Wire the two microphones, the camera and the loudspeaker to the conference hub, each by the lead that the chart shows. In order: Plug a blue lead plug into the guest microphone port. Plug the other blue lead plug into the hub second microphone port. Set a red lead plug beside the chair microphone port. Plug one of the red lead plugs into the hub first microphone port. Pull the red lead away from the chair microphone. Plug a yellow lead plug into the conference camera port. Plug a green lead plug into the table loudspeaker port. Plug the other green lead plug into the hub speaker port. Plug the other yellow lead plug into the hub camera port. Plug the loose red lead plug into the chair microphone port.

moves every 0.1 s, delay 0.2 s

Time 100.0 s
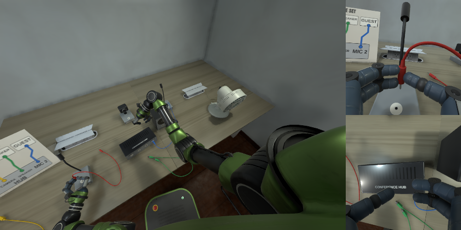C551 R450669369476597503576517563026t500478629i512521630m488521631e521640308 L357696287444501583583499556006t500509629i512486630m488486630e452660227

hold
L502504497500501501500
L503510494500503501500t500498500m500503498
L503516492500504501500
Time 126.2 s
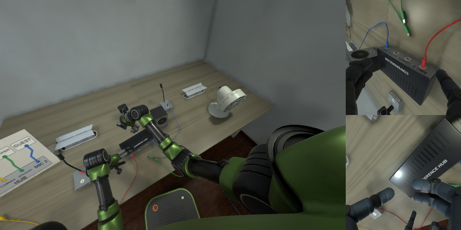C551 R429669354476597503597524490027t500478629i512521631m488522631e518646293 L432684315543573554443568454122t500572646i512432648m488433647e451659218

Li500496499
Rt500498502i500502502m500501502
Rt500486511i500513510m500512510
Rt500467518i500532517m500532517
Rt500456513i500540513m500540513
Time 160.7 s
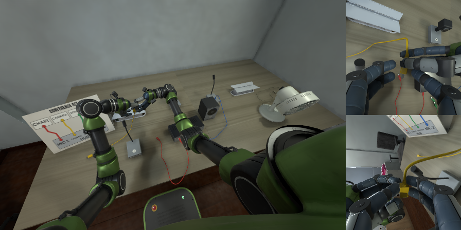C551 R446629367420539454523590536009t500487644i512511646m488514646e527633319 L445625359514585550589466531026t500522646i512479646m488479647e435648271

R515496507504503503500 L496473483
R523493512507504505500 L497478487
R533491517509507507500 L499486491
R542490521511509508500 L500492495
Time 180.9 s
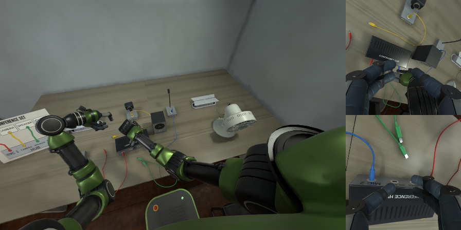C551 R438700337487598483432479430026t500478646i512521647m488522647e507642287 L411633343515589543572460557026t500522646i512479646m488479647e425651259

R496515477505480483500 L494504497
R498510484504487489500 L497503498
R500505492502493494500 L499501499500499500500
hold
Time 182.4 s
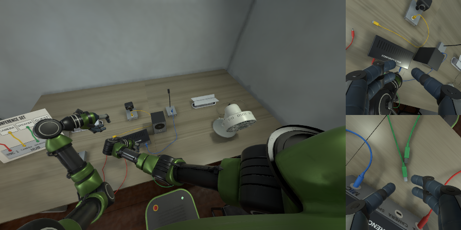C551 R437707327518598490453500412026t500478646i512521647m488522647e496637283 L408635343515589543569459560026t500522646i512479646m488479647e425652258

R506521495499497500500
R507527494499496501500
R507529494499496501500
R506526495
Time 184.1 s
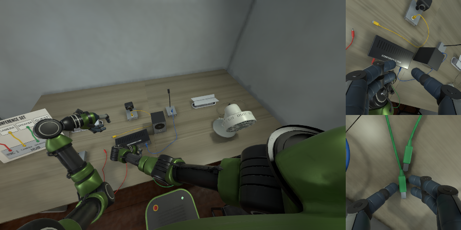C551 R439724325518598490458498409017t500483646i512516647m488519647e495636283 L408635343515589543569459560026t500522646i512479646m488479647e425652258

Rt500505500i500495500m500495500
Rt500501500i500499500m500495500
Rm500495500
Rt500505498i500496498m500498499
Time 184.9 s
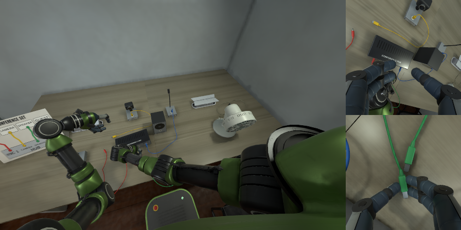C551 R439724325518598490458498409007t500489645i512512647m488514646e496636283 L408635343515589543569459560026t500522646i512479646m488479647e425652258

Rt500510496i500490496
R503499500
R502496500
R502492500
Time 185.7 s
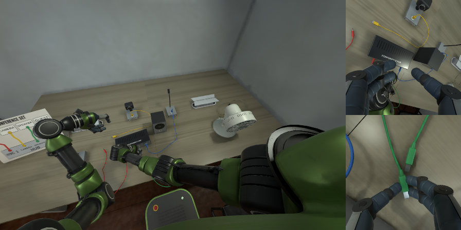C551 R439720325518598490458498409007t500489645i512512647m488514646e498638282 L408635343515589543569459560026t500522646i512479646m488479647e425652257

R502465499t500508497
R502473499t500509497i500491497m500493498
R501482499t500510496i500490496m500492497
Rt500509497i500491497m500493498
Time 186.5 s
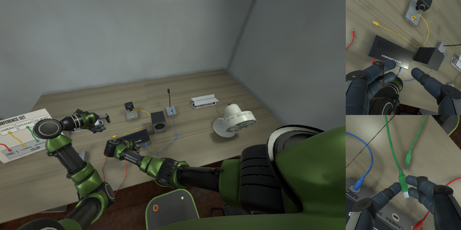C551 R439706325518598490458499409007t500489645i512512647m488513646e501641280 L408635343515589543569459560026t500522646i512479646m488479647e425652258

R502500501498508506500 L505502497
R504500502496515512500 L509504495499501500500
R505501502494522517500 L512505494
R506500502492529522500 L515507492498502500500
R506499502490534525500 L516508491498502500500
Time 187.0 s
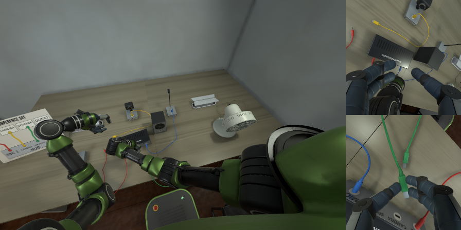C551 R440706325507599485448491415007t500489645i512512647m488513646e506644281 L410636342516589543569459559026t500522646i512479646m488479647e427653256

R507497502488537525500 L517508490498502500500
R508495501486539524500 L518509489498502499500
R509494501484540522500 L519509489497502499500
R510492501482540520500 L518509489497502499500
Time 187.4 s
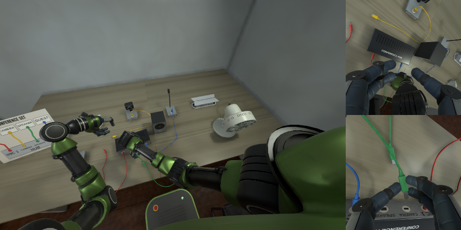C551 R440706326470593478425463445007t500489645i512512647m488513646e518650281 L415639339517590540571461559026t500522646i512479646m488479647e430655253

R511491501480540518500 L518509490498502500500
R512490500478540516500 L518509490498503500500
R513490499476540514500 L518509489498503499500
R513490499474539512500 L517508489498502499500
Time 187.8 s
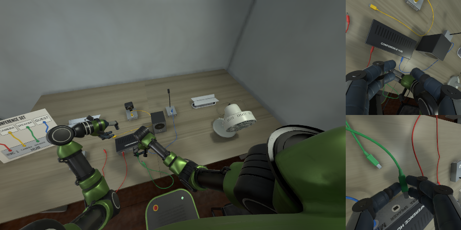C551 R443702326439577483422437497007t500489645i512512647m488513646e530655278 L421643335518591537572462558026t500522646i512479646m488479647e433656249

R514490499472538510500t500508497m500493498 L517509489498502499500
R515491498471537509500t500509496i500491496 L518508490497502499500
R516491497468535507500t500508497i500492497 L518509490497502499500
R516492496466534506500t500507497 L517508490498502500500
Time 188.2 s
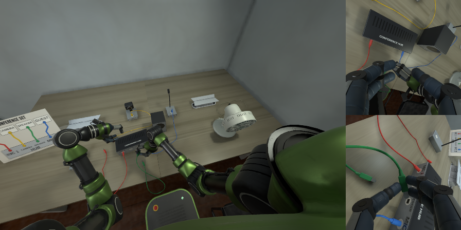C551 R447699326423563495444435552007t500489645i512512647m488513646e539657274 L427646331520592534573463557026t500522646i512479646m488479647e436658245

R515491495464532505500t500507498m500494498 L517508489498503500500
R515492494463530504500 L517508489498503499500
R514492493461528503500 L517508489497503499500
R513491492459525502500 L517509489497503499500
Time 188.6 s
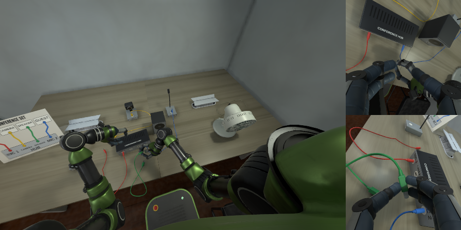C551 R452696325418557504478464591007t500488645i512512647m488513646e545659269 L433649328522593531575464556026t500522646i512479646m488479647e439658241

R512489491458523502500t500509496i500492497m500493497 L517508489
R511488490457520502500t500510496i500491497m500492497 L517509488498503499500
R510486490455518502500 L518509488498503499500
R509483490454515503500t500510496i500490496 L518509488497503499500
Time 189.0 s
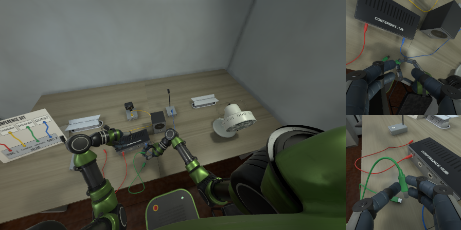C551 R456692323418557501510513599007t500489646i512512647m488513646e549659265 L439653324523593527576465555026t500522646i512479646m488479647e442659237

R508479492454512503500 L518509488497503499500
R507477493454509504500 L519509488497503499500
R506476496457506504500 L518512488497503499500
R504477497463504504500 L517514490498503500500
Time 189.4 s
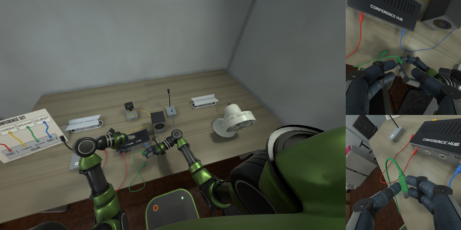C551 R459686319415550485525564573006t500489645i512512647m488513646e550660264 L445656320525594523578466553026t500522646i512479646m488479647e445660232

R503481499472503504500 L514516493
R502486499481502503500t500509497i500492497m500493498 L512516497499501500500
R501493499490501502500t500507497i500493497m500494498 L508514499
R501497499496500501500 L505510500
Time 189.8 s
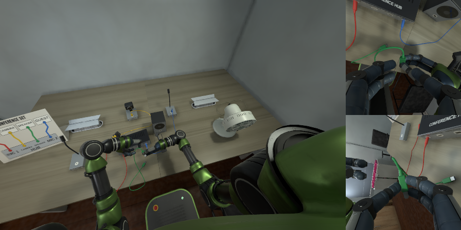C551 R461678318412536470524589538006t500489645i512512647m488513646e550660264 L451661317526594520579467551026t500522646i512479646m488479647e447660227

R500499499 L502505500
hold
hold
hold
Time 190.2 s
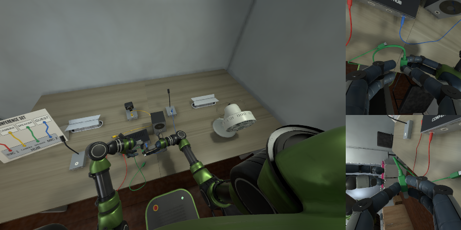C551 R461677318411533468523592532007t500488645i512512647m488513646e550660264 L453665317526595519579468552026t500522646i512479646m488479647e447660226

hold
hold
L500500499
hold
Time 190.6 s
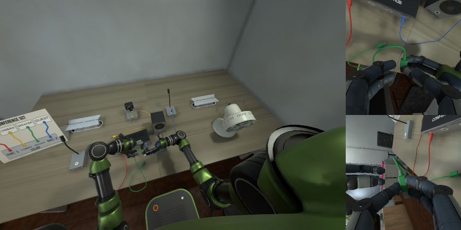C551 R461677318411533468523592532007t500488645i512512647m488513646e550660264 L453665317526595519579467552026t500522646i512479646m488479647e447660226

hold
hold
hold
L501504500501501499500
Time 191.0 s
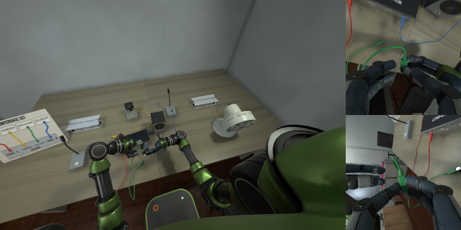C551 R461677318411533468523592532007t500488645i512512647m488513646e550660264 L453665317526595519579467552026t500522646i512479646m488479647e447660225

L502508501502501499500
L504514502503501499500
L506517503503500499500
L506519504
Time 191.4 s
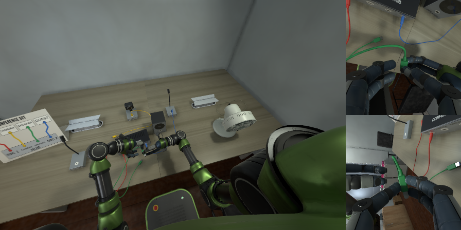C551 R461677318411533468523592532007t500488645i512512647m488513646e550660264 L453667318528594520579466550026t500522646i512479646m488479647e448660224

L506518504
L504514503501500500500
L503510501
L502505500
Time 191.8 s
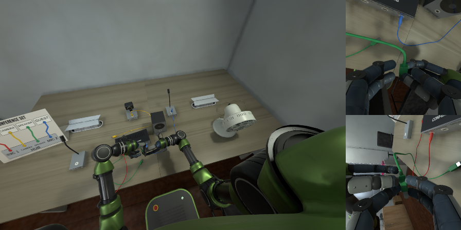C551 R461677318411533468523592532007t500488645i512512647m488513646e550660264 L455674319528593522579464550026t500522646i512479646m488479647e448659221

hold
hold
hold
Lt500495500i500505500m500505500
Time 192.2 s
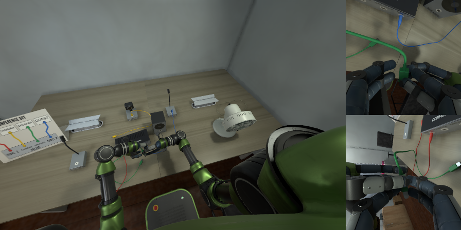C551 R461677318411533468523592532007t500488645i512512647m488513646e550660264 L455676320528593522579464549026t500522646i512479646m488479647e448659221

hold
Lt500495500m500505500
Lt500495500i500505500m500505500
Lt500494500i500505500m500505500
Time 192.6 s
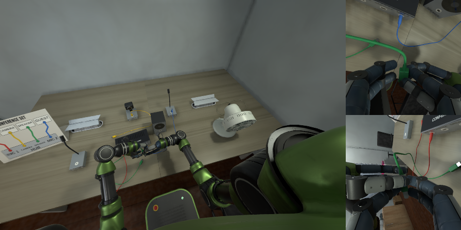C551 R461677318411533468523592532007t500488645i512512647m488513646e550660264 L455676320528593522579464549018t500518646i512483646m488483647e448659221

Lt500500499i500505500m500505500
Lt500501499i500505500m500501500
Li500505500m500500499
Lt500494499i500501500m500503499
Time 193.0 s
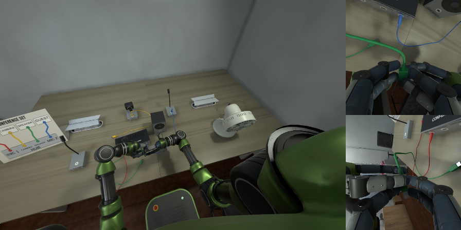C551 R461677318411533468523592532007t500488645i512512647m488513646e550660264 L455676320528593522579464549013t500517646i512488647m488486647e448659221

Lt500490497i500502498m500506498
Lt500489497i500503498m500507498
Lt500491497i500505498
Lm500508497
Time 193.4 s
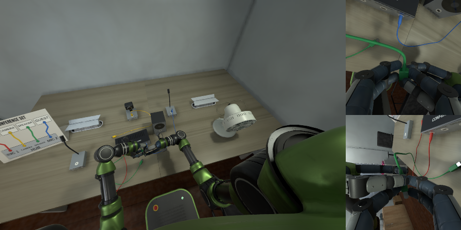C551 R461677318411534468523592532007t500488645i512512647m488513646e550660264 L455676320528593522579464549011t500515645i512489647m488486647e448659221

hold
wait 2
Rt500504499i500497499m500497499 Li500505498m500509497
Rt500501500i500499500m500499500
Rt500498500i500501500m500502500 Lt500491497
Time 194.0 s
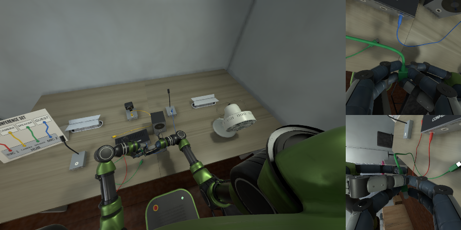C551 R461677318411534468523592532007t500488646i512512647m488513646e550660264 L455676320528593522579464549009t500514645i512489646m488486647e448659221

Rt500497500i500503500m500503500
Rt500496500i500504500m500504500
Rt500492499i500508499m500508500 Lt500490496i500506497
Rm500506500
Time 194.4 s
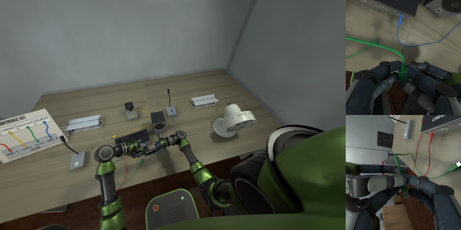C551 R461677318411533468523592532013t500485646i512515647m488516646e550660264 L455676320528593522579464549009t500514645i512489646m488487647e448659221

Rt500495500m500503500
Ri500502500 Lt500490496m500510497
Li500507498
hold
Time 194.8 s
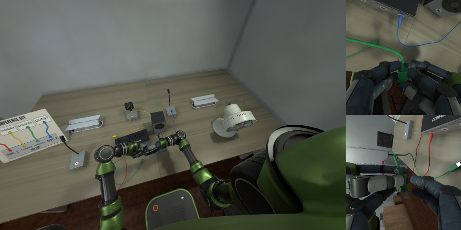C551 R461677318411533468523592532026t500478646i512521646m488521646e550660264 L455676320528593522579464549009t500514645i512489646m488486647e448659221

hold
hold
R501499499
R503498500
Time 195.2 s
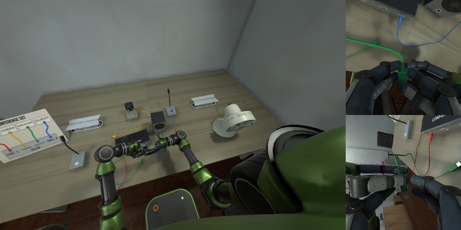C551 R461677318411533468523592532026t500478646i512521646m488521646e550660264 L455676320528593522579464549009t500514645i512489646m488486647e448659221

R507497501
R514495504
R523492507
R528489512 L500501499501502502500
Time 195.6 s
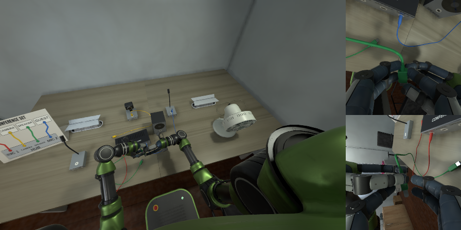C551 R463676319411533468523592532026t500478646i512521646m488521646e550660264 L455676320528593522579464549009t500514645i512489646m488486647e448659221

R530488516501500499500 L500503498503506506500
R525489521501499497500 L500506497507512512500
R518492524502499494500 L499509496510519519500
R510496527503499492500 L497511496513525524500
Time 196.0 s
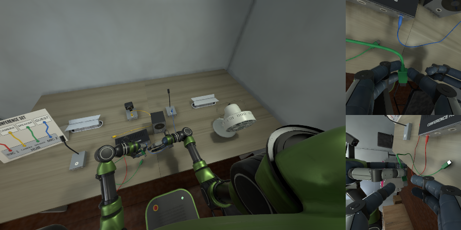C551 R473672325412535469524591533026t500478646i512521646m488521646e550659265 L455677319524594524585468543009t500514645i512489646m488486647e448659220

R503498529503499491500 L496512496514530529500
R498500531503499490500 L496512496515533531500
R496500532503500490500 L495510496514534532500
R496500532503500489500 L495509496513535532500
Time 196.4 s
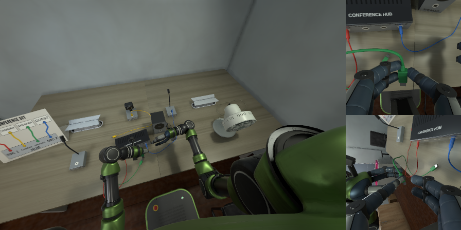C551 R475672335416545469533587536026t500478646i512521646m488521646e548658275 L453681319502593536600495507009t500514645i512489646m488486647e448659217

R497499533503500489500 L495507497512535533500
R497499533503501488500 L495505498511536533500
R496499533502502488500 L496503498509536533500
R496498533502502488500 L496502499507536533500
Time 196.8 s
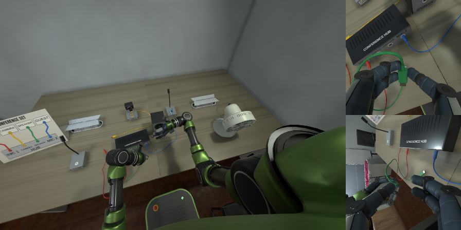C551 R474672347423557470545581539026t500478646i512521646m488521646e545655287 L451684318485583553587537467009t500514645i512489646m488486647e447658212

R496498534502502487500 L497501500506536533500
R496498534502503487500 L497500502504537533500
R496498534502503487500 L499500503502537534500
R497498535502504487500 L500500505500536534500
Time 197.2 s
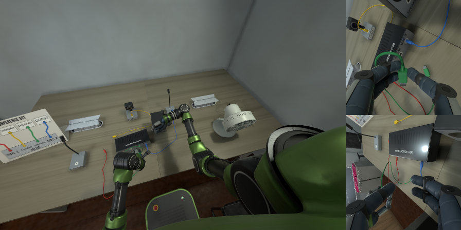C551 R473672360432568473557572539026t500478646i512521646m488521646e542650298 L449684319481571568543568441009t500514645i512489646m488486647e444658209

R497497535502505486500 L502500506498536534500
R497497535502505486500 L503500509496536534500
R496497535502505486500 L505501512494535534500
R496497535502506486500 L508501515491535534500
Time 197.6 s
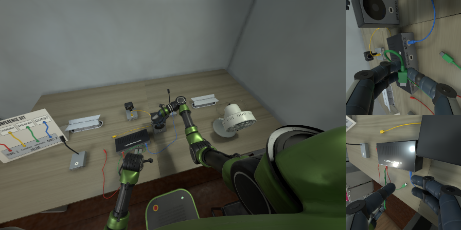C551 R472672373443579477570561537026t500478646i512521646m488521646e539644308 L450684321485564575483573434009t500514645i512489646m488486647e442658210

R497496536503507486500 L511502519489534533500
R497496536504507485500 L515502524486534533500
R497496537504508484500 L519503529484533532500
R498497535505508485500 L522502531482531530500
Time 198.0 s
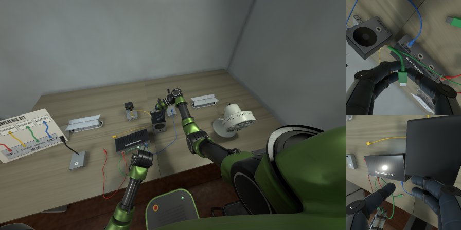C551 R471671386457589483583546532026t500478646i512521646m488521646e534636318 L453685328490569572430547446009t500514645i512489646m488486647e443659219

R499498533505507486500 L523500532482527527500
R499498526505506488500 L521499528484522521500
R499498519504504491500 L518498522488516515500
R499498510503503495500 L512499514492510509500
